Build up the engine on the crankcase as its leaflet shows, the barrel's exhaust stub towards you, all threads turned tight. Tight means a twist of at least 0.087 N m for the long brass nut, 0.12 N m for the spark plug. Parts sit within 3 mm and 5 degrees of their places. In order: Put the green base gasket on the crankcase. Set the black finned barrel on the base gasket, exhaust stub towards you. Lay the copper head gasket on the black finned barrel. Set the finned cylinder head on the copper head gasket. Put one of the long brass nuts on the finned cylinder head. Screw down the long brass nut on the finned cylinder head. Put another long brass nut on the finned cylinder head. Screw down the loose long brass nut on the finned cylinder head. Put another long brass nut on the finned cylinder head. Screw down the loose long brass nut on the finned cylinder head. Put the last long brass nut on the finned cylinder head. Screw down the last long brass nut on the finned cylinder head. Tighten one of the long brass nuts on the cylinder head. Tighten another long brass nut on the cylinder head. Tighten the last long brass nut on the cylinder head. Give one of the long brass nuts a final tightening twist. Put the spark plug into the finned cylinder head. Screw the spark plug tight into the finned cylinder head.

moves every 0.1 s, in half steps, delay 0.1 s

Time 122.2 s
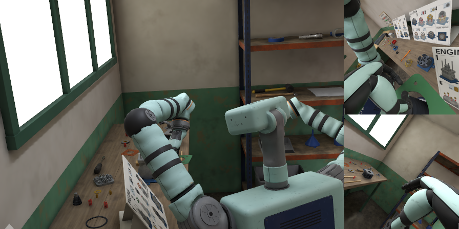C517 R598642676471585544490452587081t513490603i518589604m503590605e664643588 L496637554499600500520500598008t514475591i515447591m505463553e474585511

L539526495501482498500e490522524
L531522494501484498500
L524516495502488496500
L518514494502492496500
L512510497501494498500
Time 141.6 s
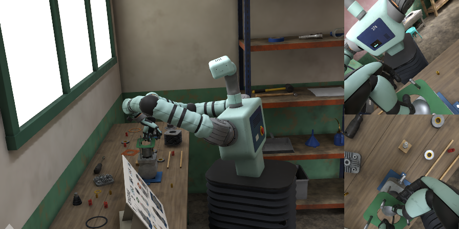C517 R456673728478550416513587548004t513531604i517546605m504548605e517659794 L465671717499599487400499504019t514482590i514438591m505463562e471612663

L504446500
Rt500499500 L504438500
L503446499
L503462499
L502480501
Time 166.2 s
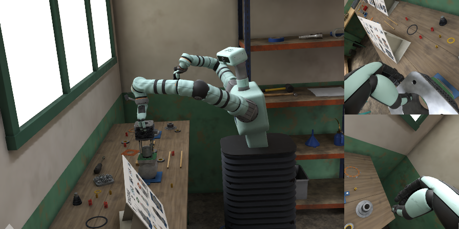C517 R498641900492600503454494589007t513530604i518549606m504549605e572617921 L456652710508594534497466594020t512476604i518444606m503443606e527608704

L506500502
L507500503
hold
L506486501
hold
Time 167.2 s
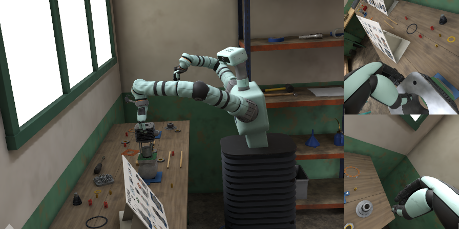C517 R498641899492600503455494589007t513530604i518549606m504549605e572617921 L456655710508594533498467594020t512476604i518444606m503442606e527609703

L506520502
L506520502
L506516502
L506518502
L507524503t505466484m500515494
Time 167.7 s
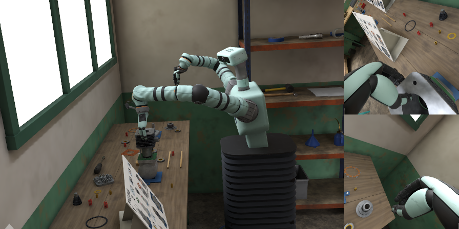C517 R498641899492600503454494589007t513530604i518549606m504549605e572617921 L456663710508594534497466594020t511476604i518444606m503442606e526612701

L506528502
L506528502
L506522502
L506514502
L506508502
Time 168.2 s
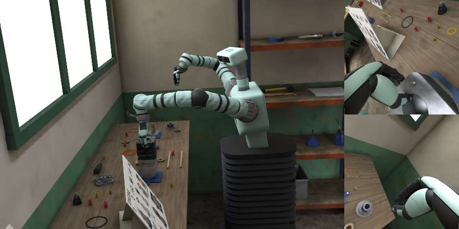C517 R498641899492600503454494589007t513530604i518549606m504549605e572617921 L456674710508594534497466594020t512476604i518444606m503442606e525617698

L506504502
L506500502
L506496502t506466483
hold
hold
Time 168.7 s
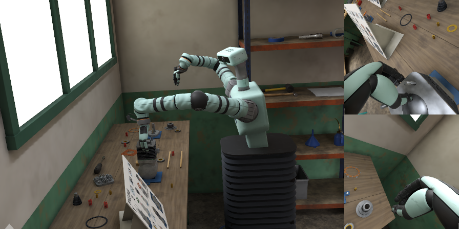C517 R498641899492600503455494589007t513530604i518549606m504549605e572617921 L456678710508594534497466594020t512476604i518444606m503442606e525619697

L505498504498500499500t503482494i499514496m501508497
Lt499500500i500501500m500501500
Lt500501500i500499500m500499500
Lt499502500i500499500m499498500
Lt500502500i500499500m500498500
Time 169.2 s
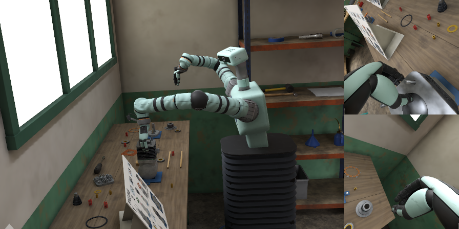C517 R498641900492600503454494589007t513530604i518549606m504549605e571617921 L456678710508594533497467594024t512478605i519441606m503441606e524619698

Lt500503500i500499500m500498500
Lt500509500i499493499m500493499
Lt501509500i499491499m500491499
Lt501507500m501493499
Lt501503500i500498500m501499500
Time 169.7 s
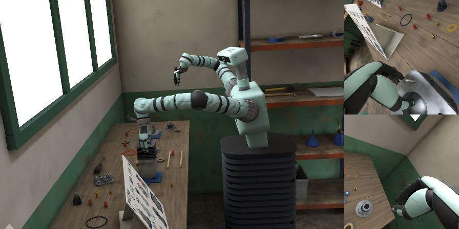C517 R498641900492600503455494589007t513530604i518549606m504549605e571617921 L456678710508594533497467594040t512485605i518434605m503433605e524619698

L503492499i500502500m501503500
L503486499
L504474500m500502500
L504458500
L504448500
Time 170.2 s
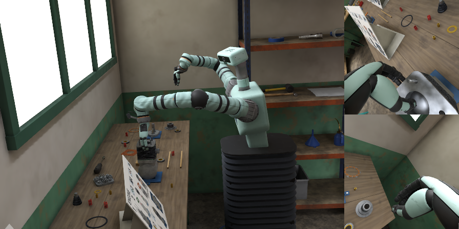C517 R498641900492600503455494589007t513530604i518549606m504549605e571617921 L456674710508594533497467594041t513487605i518434605m504434605e525618698

L509444499
L513440499
L522440499
L524450499
L520464500
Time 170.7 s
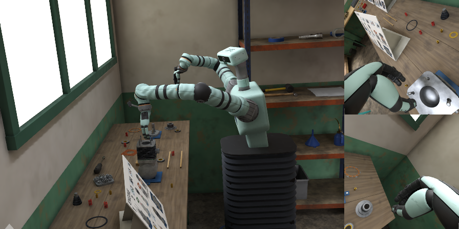C517 R498641900492600503455494589007t513530604i518549606m504549605e571617921 L459659710508594533497467594040t513487605i518434605m504434605e528610699

L513478499500500500500
hold
hold
hold
hold
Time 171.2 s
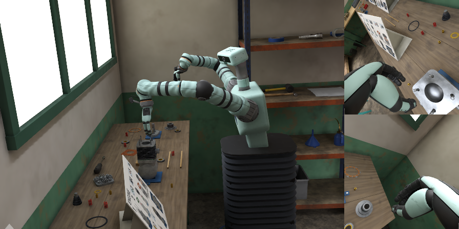C517 R498641900492600503455494589007t513530604i518549606m504549605e571617921 L461656710508594533497467594040t513487605i518434605m504434605e530607699

hold
L502496496
L500498496
L501498498
hold
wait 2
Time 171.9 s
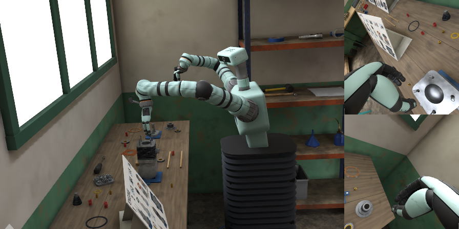C517 R498641900492600503455494589007t513530604i518549606m504549605e571617921 L461656710508594533497467594040t513487605i518434605m504434605e530608699

B503505503
B508515509
B512526515
B517535521
B521544526
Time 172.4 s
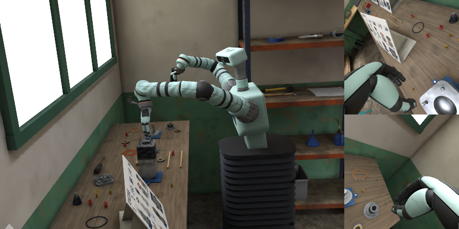C517 R491641889491600502452494587007t513530604i518549606m504549605e564617914 L460655698507594533494467594040t513487605i518434605m504434605e529608691

B524550529
B526554531
B526557533
B526557534
B526555533
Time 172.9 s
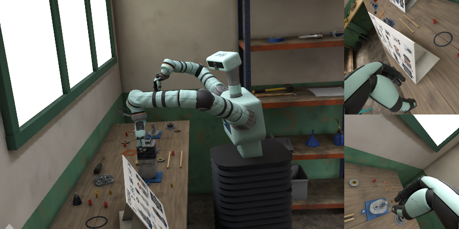C517 R466641845492600501441494581007t513530604i518549606m504549605e538617881 L458656651503594534483467593040t513487605i518434605m504434605e528608655

B524551530
B521545526
B518537521
B514527516
B509517511
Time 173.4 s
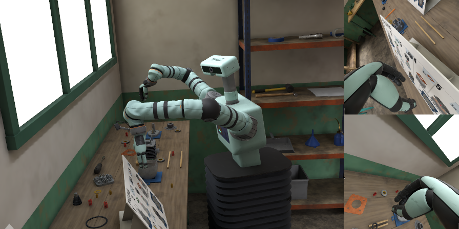C517 R449640804491600501434493575007t513530604i518549606m504549605e516617847 L461656611499594535473466590040t513487605i518434605m504434605e531607621

B503507505
hold
hold
hold
hold
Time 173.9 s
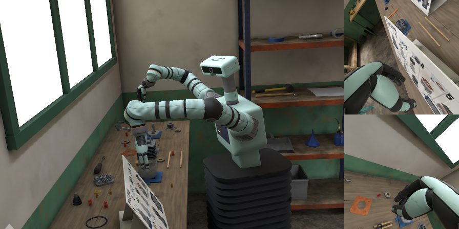C517 R448641802491600500433494574007t513530604i518549606m504549605e512617841 L462655609499594534472467590040t513487605i518434605m504434605e532607615

hold
hold
hold
hold
hold
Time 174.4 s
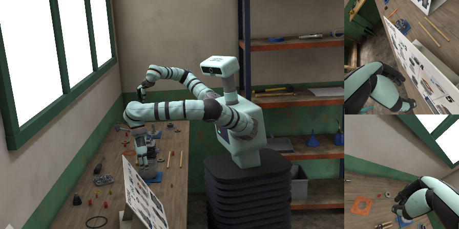C517 R447641801491600500433494574007t513530604i518549606m504549605e512617841 L462656608499594534472467590040t513487605i518434605m504434605e531608615

hold
Rt500496501i500506501m500497498
Rt500486502i499517502m500489487
Rt500472502i498532500m501485472
Rt500467500i496529499m502490463
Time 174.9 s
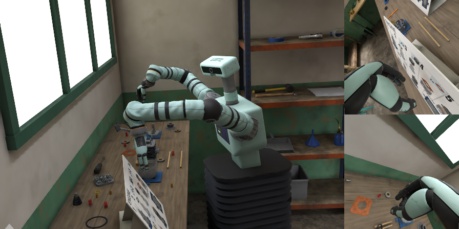C517 R447641801491600500433494574015t513523605i517559607m503542598e512617841 L461656608499594534472467590040t513487605i518434605m504434605e531608616

Rt501474498i496520498m501498470
Ri497511497
Rt500491498i498507498
hold
hold
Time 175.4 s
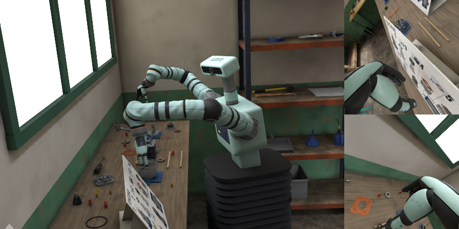C517 R447641801491600500433494574057t513492604i513585605m505537563e512617841 L462656608499594534472467590040t513487605i518434605m504434605e531608616

Ri500503499
R504496500t500502501i500497501
R514488504501498503500t500507501i500491498 L506494501497504501500
R524478506502494505500t500511497i500488494 L513490499497508503500
R535470510505488513500t500511494i500488489 L524484499493512506500
R539470517508484521500i500490488 L533478499488518508500
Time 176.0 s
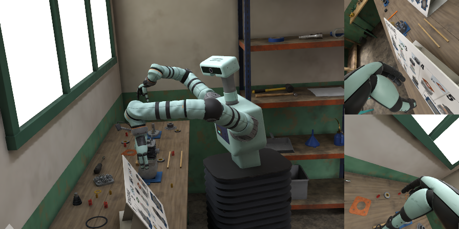C517 R449639802489599501431492572050t513495604i513578604m505537563e514617842 L462655608499594533475468591040t513487605i518434605m504434605e533607615

R528486521509484525500i501490492 L543474497485520509500
R512508523511484526500t497498492i501492496 L545474496485522509500
R492536525511484520500i500498498 L543474497486524507500
R475558524509484510500t499500487i500498499 L543476497485524504500
R464574524503486497500t499506492i500499500 L545478496483522504500
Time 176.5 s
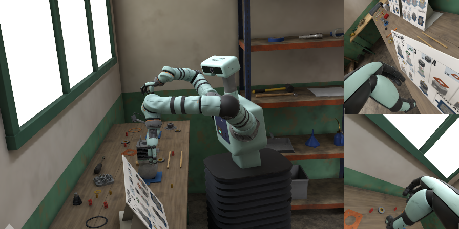C517 R453639808468594507425470559031t514507599i514564592m505537563e529622850 L473649607496598521497479598040t513487605i518434605m504434605e548604608

R457582523501486487500t500504498i500499500 L547478496482522506500
R455584520499488482500t500502501i501496500m500500498 L546478498482522506500
R454586517498490480500t500502498i500499500m500500499 L545478497483520504500
R454588517498492480500 L540480498484520502500
R452588514498492480500m500500501 L533484499484518502500
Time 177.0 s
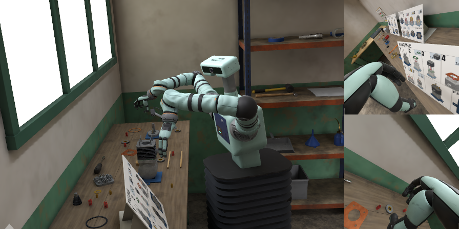C517 R441662813478598504415479549026t513511593i514562591m505537562e527623850 L485644605493600505518497598040t513487605i518434605m504434605e564605603

R453588513497492481500t501504499 L524486499488512502500
R453590513496494485500t500502500i500498500m501500500 L516490498494508499500e510514491
R455592513497494488500t500501500i500501500m501500500
R456592512499494491500i500499500e443518476
R457588510501494494500t500501500i500501500 L502498501500500500500
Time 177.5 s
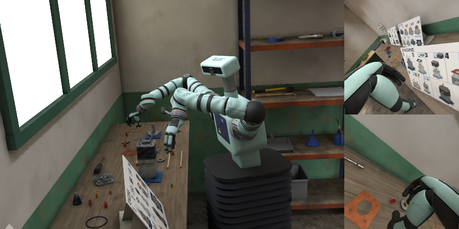C517 R428688817495600500410495543022t513515591i514562591m506537562e514627846 L491641605492600496529506595040t513487605i518434605m504434605e570609600

R460580507500494496500m499500500
R472562505499496497500 L504496500
R482538506500498500500
R494516504
R500502500
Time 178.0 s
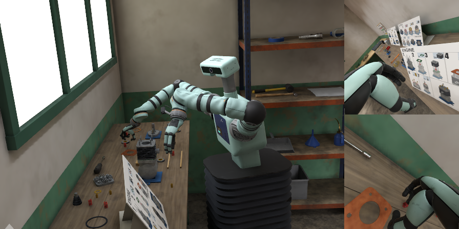C517 R419708819500600500408500539022t513515591i514563591m505537562e502633840 L490641605492600496529506595040t513487605i518434605m504434605e570609600

hold
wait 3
R502498501
hold
R502496501
hold
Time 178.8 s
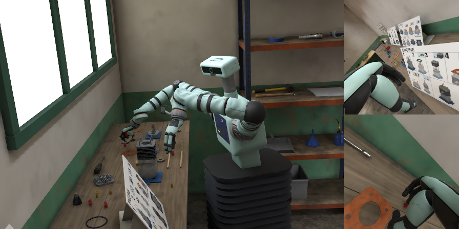C517 R419708819500600500408500539022t513515591i514563591m505537562e502634840 L491641605493600496529506595040t513487605i518434605m504434605e570609600

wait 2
R497508497
R491520492
R483534484
R478544480
R482544486500500500500
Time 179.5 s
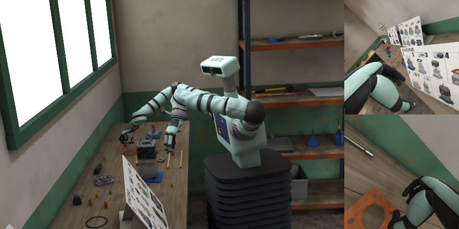C517 R416713817500600500408500539022t513515591i514563591m505537562e498637838 L491641605492600496529506595040t513487605i518434605m504434605e570609600

R489538491
R496530494
R503522499
R504512500
R502506501
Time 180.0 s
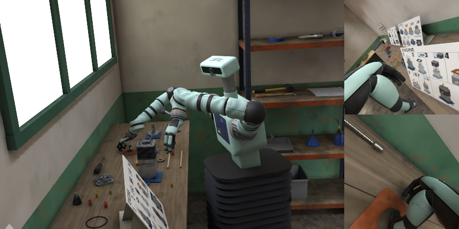C517 R413724814500600500408500539022t513515591i514563591m505537562e493643834 L491641605492600496529506595040t513487605i518434605m504434605e570609600

hold
hold
hold
Rt501506500i500495501
Rt501511500i501490501
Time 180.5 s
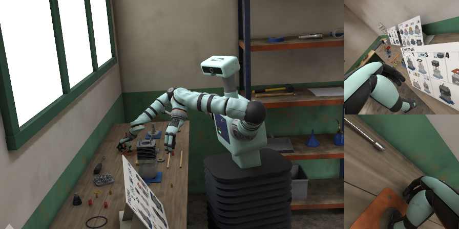C517 R413724814500600500408500539022t513516590i514563591m505537562e493643834 L491641604492600496529506595040t513487605i518434605m504434605e570609600

Rt501504500i500499500
Rt501504499i501496499m500500498
Rt501506498i501494498m500500497
Rt501507498i501493498
Ri501494498m500500497
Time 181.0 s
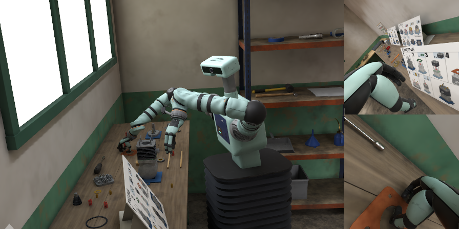C517 R413725814500600500408500539011t514523589i515556590m505537560e493643834 L491641604492600496529506595040t513487605i518434605m504434605e570609600

Rt501508498i501493498
Rm500500497
Ri501492498
Rm501500497
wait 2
Rt501508497m500500498
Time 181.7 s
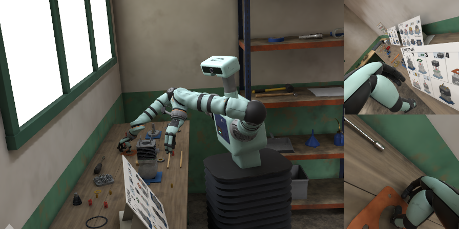C517 R413724814500600500408500539010t514524590i515556591m506537555e493643834 L491641604492600496529506595040t513487605i518434605m504434605e570609600

R502500501
R502496501
R502492501
R502484501t501509497i501491497m500501499
R504476500
R506468496
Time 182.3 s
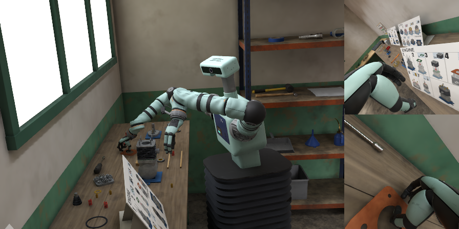C517 R413723814500600500408500539010t514524591i515555591m506537553e493642834 L490641605493600496529506595040t513487605i518434605m504434605e570609600

R505462493t501510495
R506458492500498500500
R507452488
R508446486500498500500
R508444482
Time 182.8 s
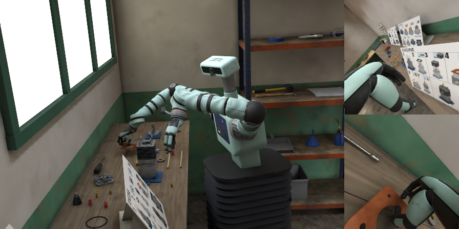C517 R414712812499600500408499538010t515523591i515555591m506538552e496637836 L491641605493600496529506595040t513487605i518434605m504434605e570609600

R511442479501498498500
R512440477501496498500
R513442475500496500500
R514442473498496499500
R514442471498496499500
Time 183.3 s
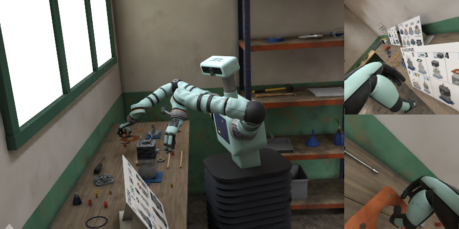C517 R417697806499600500406499535010t515524591i515555591m506538552e499631837 L491641605493600496529506595040t513487605i518434605m504434605e570609600

R514444471500496500500
R515446470500496500500
R517446466501496498500
R517448466501496498500
R518450464500496500500
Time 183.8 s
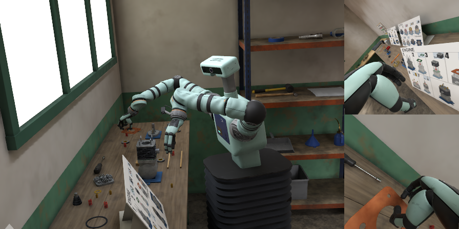C517 R421682797500600500405500531010t515524591i515555591m506538552e501626837 L491641605493600496529506595040t513487605i518434605m504434605e570609600

R518452462500494500500e497476488
R520454458498494499500e495478487
R521456457498496499500
R521460457500496500500
R522462455500494500500
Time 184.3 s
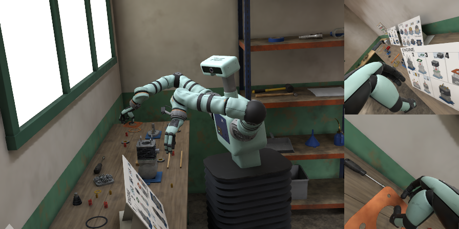C517 R426670786500600500404500527010t515524591i515555591m506538552e501621835 L491641605493600496529506595040t513487605i518434605m504434605e570608600

R522464453500494500500
R524468454501494498500
R526472450501494498500t499510495
R525474447500494500500
R524478449498494499500
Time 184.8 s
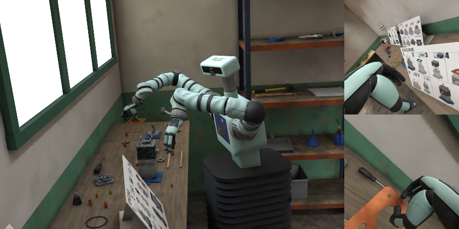C517 R432662772500600500402500522010t514524591i514555591m506538552e498617830 L491641604493600496529506595040t513487605i518434605m504434605e570608600

R525482447498494499500
R527486446500492500500
R527488446500492500500
R525490446500494500500
R525496446498494499500
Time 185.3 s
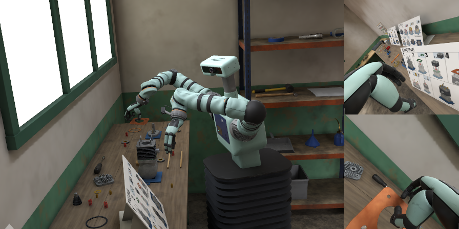C517 R438658757500600500401500515010t514524591i514555592m506538552e494613823 L491641604493600496529506595040t513487605i518434605m504434605e570608600

R527500446498492499500
R526502450500492500500
R524502454500492500500
R522502459498494499500
R517502466498496499500
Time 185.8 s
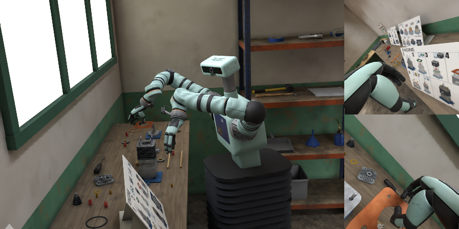C517 R445659743500600500400500508010t514524591i514555592m506538552e488611814 L491641604493600496529506595040t513487605i518434605m504434605e570608600

R514504473500496500500
R512504481500496500500
R509502489
R505500493498498499500
hold
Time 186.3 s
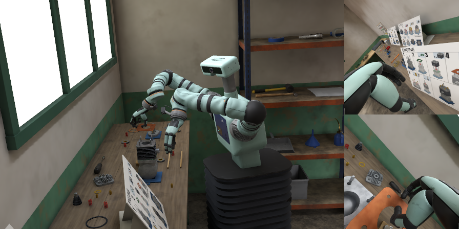C517 R448661736500600500400500505010t514524591i514555592m506538552e486611809 L491641604493600496529506595040t513487605i518434605m504434605e570608600

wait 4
R503496503
hold
hold
hold
R502498496
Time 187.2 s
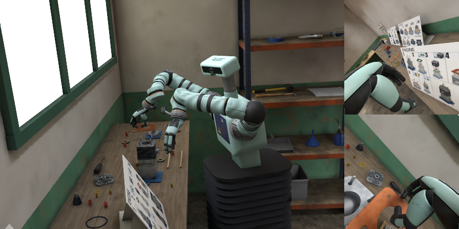C517 R448661736500600499400500505010t514524591i514555592m506538552e486611809 L491641604492600496529506595040t513487605i518434605m504434605e570608600

R502498490
R502500479498498499500
R501502468
R502502460496496500500
R502502455494496499500
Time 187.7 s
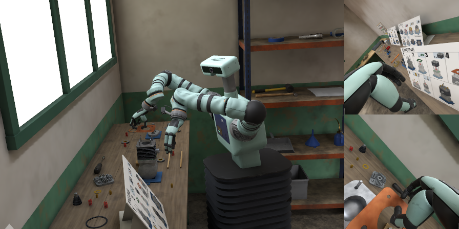C517 R448662731501600499400501504010t514524591i514555592m506538552e484611805 L491641604492600496529506595040t513487605i518434605m504434605e570608600

R501504457496496498500
R501506461496498498500
R502508470496498500500
R502510481
R502510490498498499500
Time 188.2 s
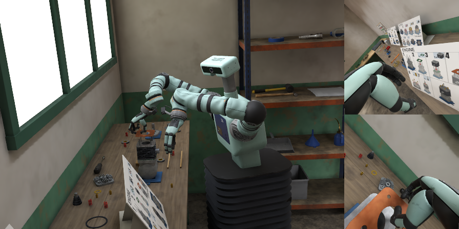C517 R448664719502600495400502501010t514524591i514555592m506538552e480613796 L491641604493600496529506595040t513487605i518434605m504434605e570608600

R503512499
R503512503
R501510503
R501508503
R503508503
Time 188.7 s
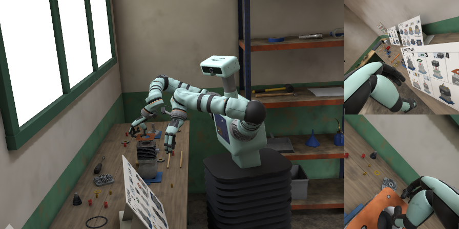C517 R448668718502600495400502500010t514524591i514555592m506538552e479615795 L491641604492600496529506595040t513487605i518434605m504434605e570609600

R503504503
R502500501
hold
hold
hold
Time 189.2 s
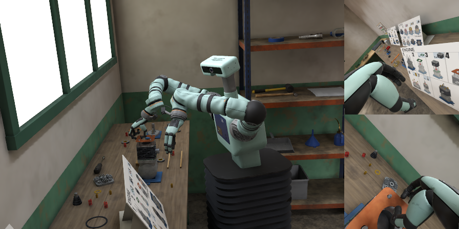C517 R448670718502600495400502500010t514524591i514555592m506538552e479616795 L491641604492600496529506595040t513487605i518434605m504434605e570609600

R503504503499500502500
R503510503
R503516503497500501500
R503520503
R501514503497500501500
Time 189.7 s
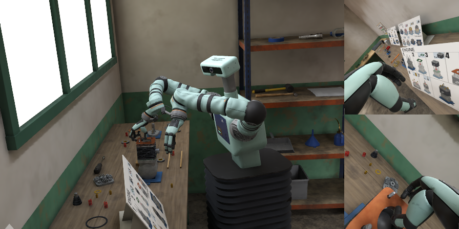C517 R448673718501600494400501500010t514524591i514555592m506538552e478617795 L491641604492600496529506595040t513487605i518434605m504434605e570609600

R501508503t500508497i501493497
Rt500503499i500498499
Rt500499500i500501500
Rt500498500
Rt500497500i500502500
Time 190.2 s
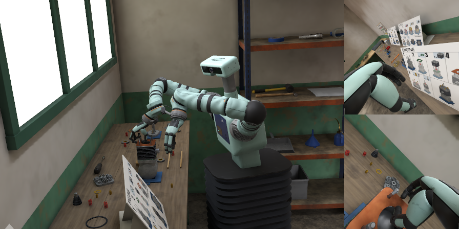C517 R448675718501600493400501500010t514524591i514555592m506538552e478619796 L491641604492600496529506595040t513487605i518434605m504434605e570609600

Rt499493501i499506500m500499503
Rt500494500i499507500m500499506
Rm500498506
Rm500499506
Rm500500504
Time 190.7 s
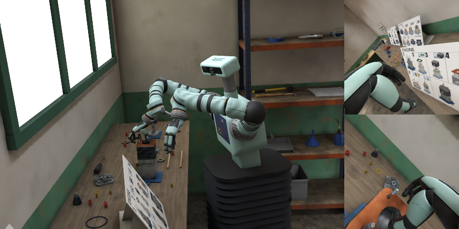C517 R448675718501600493400501500020t513517591i514562592m506536558e478619796 L491641604493600496529506595040t513487605i518434605m504434605e570609600

Rm500501503
hold
hold
R501492503m500500501
R501484503
R503472503
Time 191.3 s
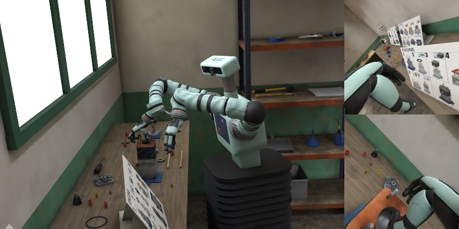C517 R448675718501600493400501500021t514516591i513563592m506537562e478619796 L491641604493600496529506595040t513487605i518434605m504434605e570609600

R503462503
R501452507
R501446513
R502444520
R501446522
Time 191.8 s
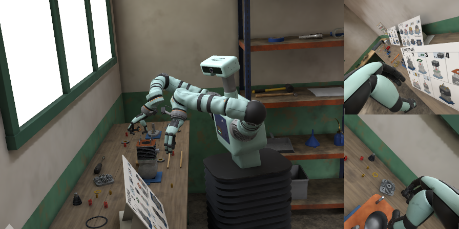C517 R448663720501600493400501500021t514516591i513563592m506536562e480614797 L491641604492600496529506595040t513487605i518434605m504434605e570609600

R501458518
R502472512
R503486508
hold
hold
